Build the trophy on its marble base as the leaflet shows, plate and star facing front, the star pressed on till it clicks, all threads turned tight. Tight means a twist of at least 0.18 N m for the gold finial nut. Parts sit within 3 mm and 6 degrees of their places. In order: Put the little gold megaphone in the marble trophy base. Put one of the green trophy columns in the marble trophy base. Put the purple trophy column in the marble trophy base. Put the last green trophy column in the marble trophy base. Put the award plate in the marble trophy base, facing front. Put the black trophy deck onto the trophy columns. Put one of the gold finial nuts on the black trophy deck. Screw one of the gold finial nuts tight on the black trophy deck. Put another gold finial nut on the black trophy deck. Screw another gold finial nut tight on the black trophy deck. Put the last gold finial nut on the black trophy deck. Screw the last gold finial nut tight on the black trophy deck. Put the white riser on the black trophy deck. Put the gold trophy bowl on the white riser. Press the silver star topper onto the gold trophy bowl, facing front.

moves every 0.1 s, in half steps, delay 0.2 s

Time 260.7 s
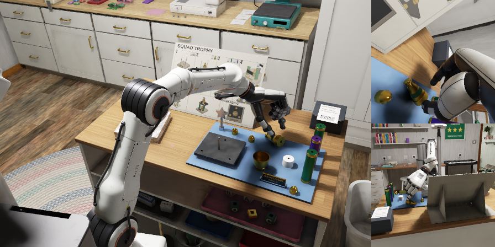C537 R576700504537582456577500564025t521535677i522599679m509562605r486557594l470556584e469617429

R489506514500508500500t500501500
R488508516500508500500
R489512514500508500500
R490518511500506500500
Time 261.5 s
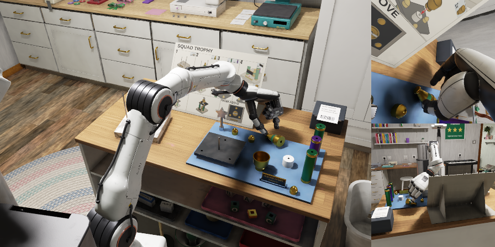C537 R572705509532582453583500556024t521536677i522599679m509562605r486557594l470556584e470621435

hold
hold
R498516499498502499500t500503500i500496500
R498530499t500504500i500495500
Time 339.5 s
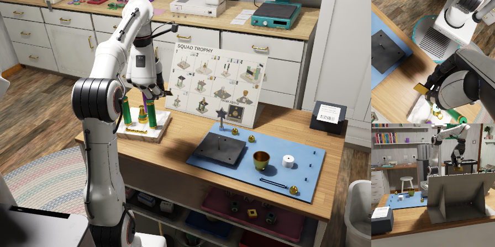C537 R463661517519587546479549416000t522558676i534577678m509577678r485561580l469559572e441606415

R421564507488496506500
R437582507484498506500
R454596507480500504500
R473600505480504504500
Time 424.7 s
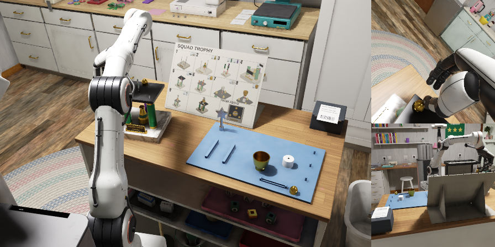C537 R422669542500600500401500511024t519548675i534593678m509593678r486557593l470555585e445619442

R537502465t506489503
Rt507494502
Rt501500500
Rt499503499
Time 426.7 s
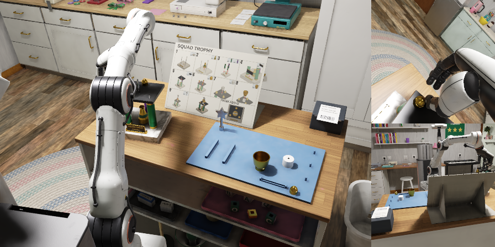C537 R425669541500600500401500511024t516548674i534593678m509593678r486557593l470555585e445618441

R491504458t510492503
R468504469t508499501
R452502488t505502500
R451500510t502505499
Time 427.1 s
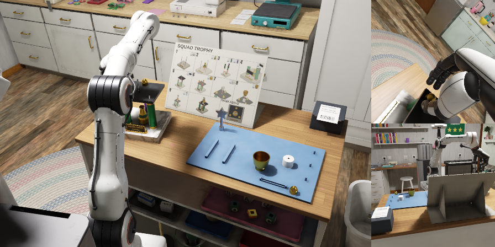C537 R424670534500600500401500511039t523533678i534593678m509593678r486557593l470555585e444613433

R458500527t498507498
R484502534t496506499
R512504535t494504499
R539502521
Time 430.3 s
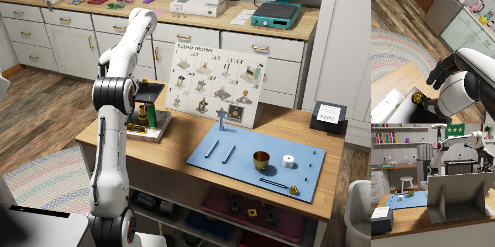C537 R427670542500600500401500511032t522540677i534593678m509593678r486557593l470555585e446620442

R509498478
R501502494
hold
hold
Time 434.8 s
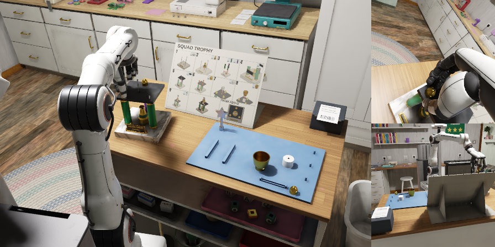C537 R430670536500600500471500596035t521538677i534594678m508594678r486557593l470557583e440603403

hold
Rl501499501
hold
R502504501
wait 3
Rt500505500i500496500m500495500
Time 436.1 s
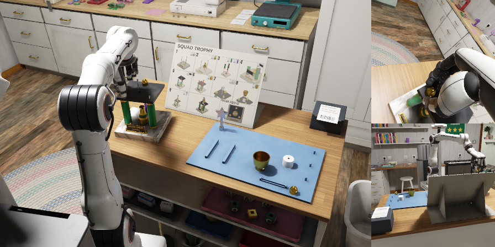C537 R430670536500600500471500596024t521544677i534589678m509589678r486557594l470555585e440603403

Rt500504500i500495500
Rt500501500i499500500m500498499
Rt501513496i498495498m499491497r500500498l500500498
Rt503523492i498490496m499487495r500500496l501500496
Rt503524492i498489496m499487495r500500496
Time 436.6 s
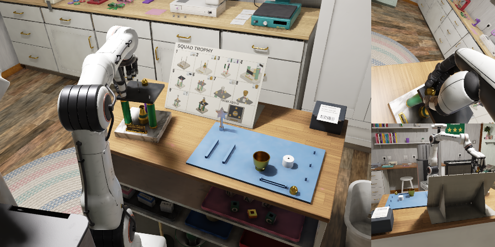C537 R430670536500600500471500596018t521547677i534585678m509587678r486557593l470555584e440603403

Rt503526491i498488496m499486494r500500496l501501496
Rt503529489i497487495m499484493r500500496l501501496
Rt504532487i497485494m500483492r500500496
R502502501500508500500r500501496l500501497
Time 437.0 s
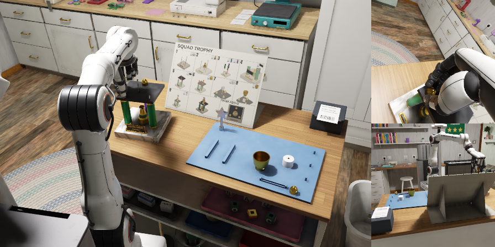C537 R430671536500600500471500596015t521549676i534584677m508586678r486557588l470556579e440603403

R502502501500518500500r499501496l500501497
R500502500500526500500i497486495r499501496l500501497
R501502498501530498500
R501502498501532498500r500501497l500501498
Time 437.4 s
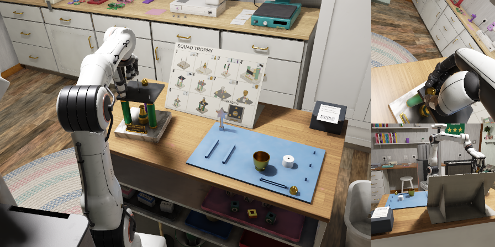C537 R429671536500600500482500598015t520549676i534583677m510587678r486557583l470558575e439602402

R503502499500534500500t505525491i498490496m498484493r500502498l500501498
R503502499500536500500i498490497m498484494r500502498
R503502499500536500500t507528490i498489496m498482493r499502499l500501499
R503502499499534497500t507531488i497488496m499481492r499502499
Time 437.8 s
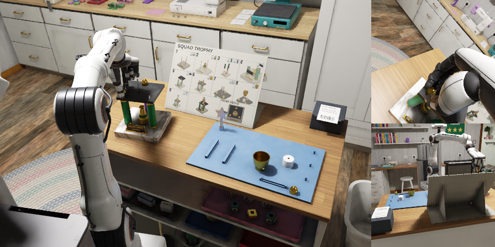C537 R429671536499600500507500600015t519549676i534582677m509587678r486559580l469559573e438602399

R503502499499532497500
R504500500498526499500t509530488i496488495
R504500500498514499500
hold
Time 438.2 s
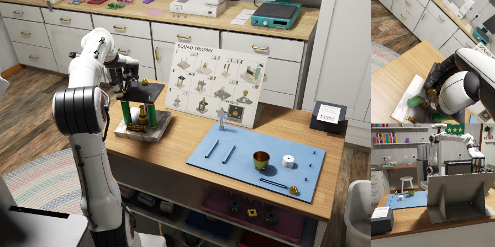C537 R429671536500600500529500596013t517550675i534582677m508587678r485560580l469560572e437602400

hold
R505502498500514500500
R504502500500530500500t511531488i497487495
R503500499500542500500
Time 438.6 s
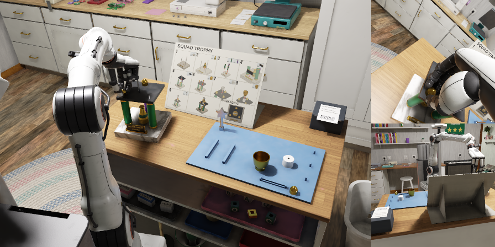C537 R429671536500600500535500594014t517550675i534583677m508586678r485560580l469560572e437602401

R503500499498548499500
R503502499498548499500t514531488m499481491
R503500499498544499500
R503500499498528499500
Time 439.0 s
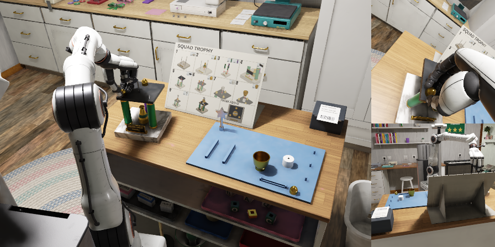C537 R429671537499600501563500578013t514550675i534582677m508587678r485560580l469560572e435603406

hold
R503500499498504499500t516531488i497486495
hold
hold
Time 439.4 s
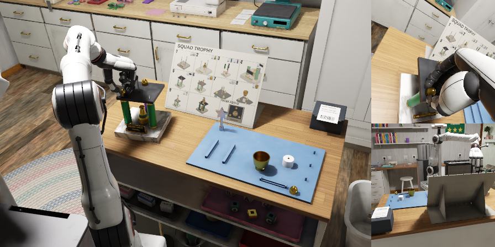C537 R429671537500600501572499569013t516550675i534583677m508586678r485560580l469560572e434604409

Rt513524492i497489496m500487494
Rt504508498i499496499m500496499
Rt499500500i499500500m500501500
Rt500499500i500501500m500502500
R501502498t500499500i499502500m500502500
Rt501498500i500502500m500503500
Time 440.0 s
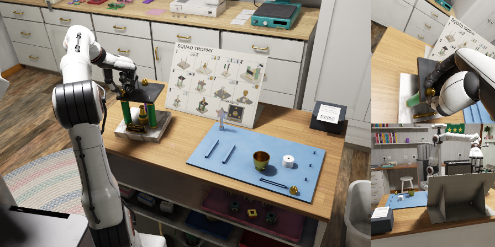C537 R429671537500600500572500569017t515547676i535584678m508587678r485560580l469560572e434604409

Rt502494500i499506500m500506500r500499502l500499502
Rt505491500i499509500m501507500r501496504
Rt505493500i499509500m501504500r500498508l501497507
Ri500504501r500499506l502496506
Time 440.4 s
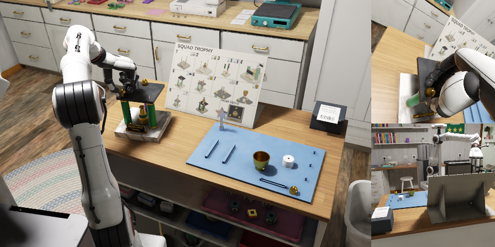C537 R429671537500600500572500569029t517542676i534590678m508593678r486559581l468559574e434604409

Rt502500501r500500504l501498507
Ri500499500r500500503l501499505
Rr500500503l500501504
Rr500500503l501500503
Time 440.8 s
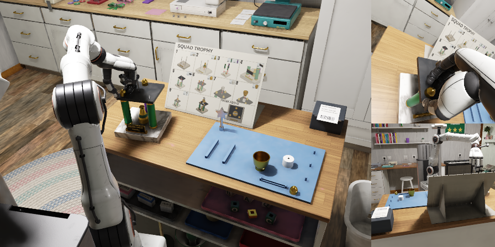C537 R429671537500600500572500569035t521539677i534594678m509594678r486557588l469555582e434604409

Rr500500503
R501500498r500500503
R501486498
R503474499500496500500
R503480499500478500500
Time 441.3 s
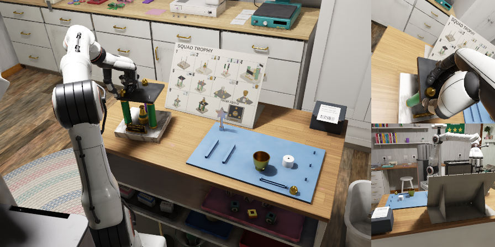C537 R429670536500600500572500569034t521539677i534594678m509594678r486557593l470555585e434604409

R503496499500458500500
R501502498500448500500
R501502498500446500500
R503502499502448501500
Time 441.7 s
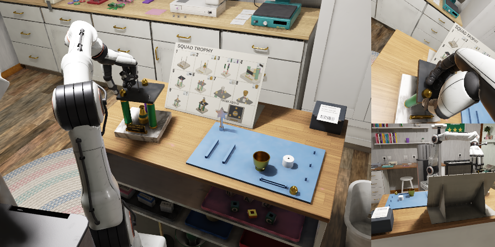C537 R429667536501600499556500583034t521539677i534594678m509594678r486557593l470555585e436603404

R503502499501452503500
R503500499501454503500
R503500499502458501500
R501502498502460501500
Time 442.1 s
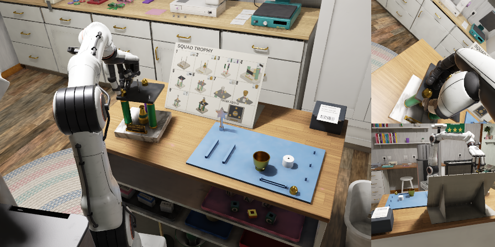C537 R430667536501600499521501598034t521539677i534594678m509594678r486557593l470555585e438602400

R501504498501462503500
R503504499501466503500
R502502501501466503500
R500502500499468502500
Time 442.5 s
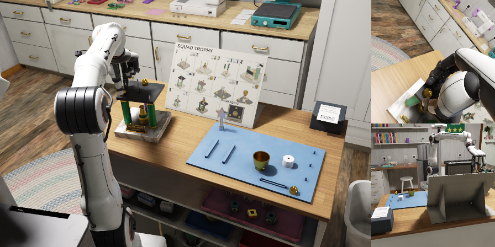C537 R430667536501600500491500600034t521539677i534594678m509594678r486557593l470555585e439602401

R502502501500472500500
R500502500502484501500
R503502499501494503500
R501502498
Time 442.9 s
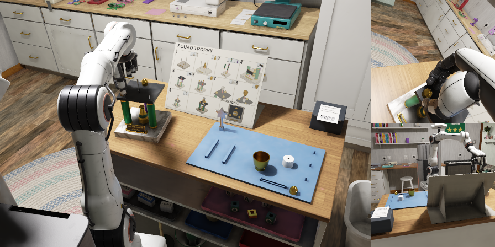C537 R430667537501600500469500595034t521539677i534594678m509594678r486557593l470555585e440603403

hold
hold
hold
R499516497t500506500i500496500m500495500
R499530497
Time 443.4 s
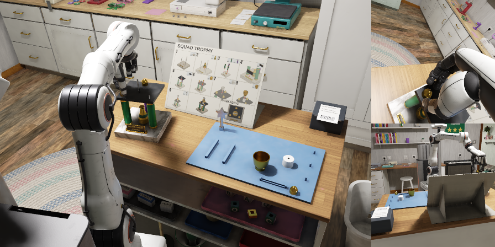C537 R430667537500600500468500595034t521539677i534594678m509594678r486557593l470555585e440603403

R500524500t500506500i500496500m500495500
R500510500t500505500i500496500m500495500
Rt500505500i500496500m500495500
R501504498500502500500t500505500i500495500m500494500
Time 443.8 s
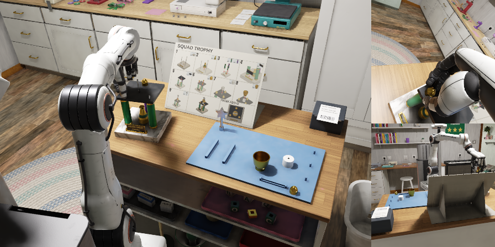C537 R430671536500600500468500595023t521545677i534590678m509589678r486557593l470555585e440603403

R500504500500514500500t500500499i500495500m500500499
R498504499500526500500t500500499i500498500
R499504497500532500500t501515496i499496499m500493497r500500499l500500498
R501502498501536498500t503528491i498491496m499486495r500500496l500500496
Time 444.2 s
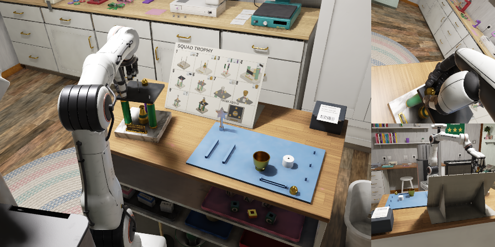C537 R430671537500600500474500597019t521546677i534585678m509587678r486557593l470555585e439603402

R500502500501536498500t505537486i497485494m499481492l501500496
R500502500501538498500r500500496l501501496
R500502500500540500500i497487495r500500496l501501496
R502502501498540499500t509534487m499481492r500500496
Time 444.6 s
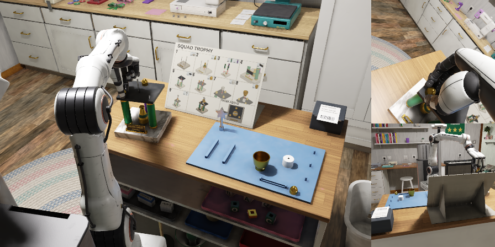C537 R429671536499600500501500600014t518549676i534583677m509586678r486557590l470555581e438602399

R502502501498540499500r500501496l500501497
R503502499500536500500t513535487m499479491r500501496l500501497
R504502500500524500500
Rt516535486i497490496r499501496l500501497
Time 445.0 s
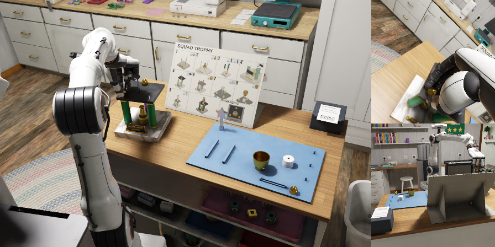C537 R429671537500600501530499596014t514549676i534581677m509588678r486558585l470557577e437602400

hold
R505502498t517536486r499502498l500501498
Rt513527491i498492497m498483493r500501499l500501499
Rt505509498i499497499m499494498r500500501l500500501
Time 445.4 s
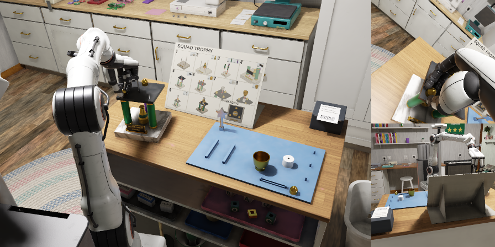C537 R429671537500600501536499593014t514549676i534581677m510588679r486559581l469559573e437602401

Rt500499500i500501500m500501500
Rt500499500i500502500r500499501
Rt500498500i500502500m500502500
Rt500498500i499501500m500502500
Rt501494500i499505500m500506500r500500502l501499501
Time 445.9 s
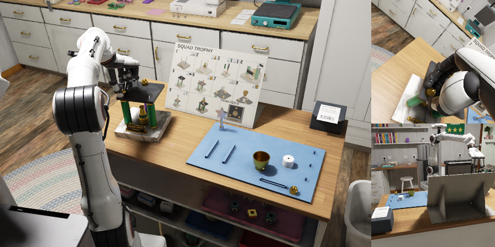C537 R429671537500600501536499593019t514546676i535585677m510589679r486558582l469558574e437602401

Rt504492500i500510500m500509499r500498504l500500504
Rt506494500i500512500m499508499r500499508l501498507
Rt505497500i500506501m499504500l500499505
Rt504500500i500500501m499498500r500500506l500500504
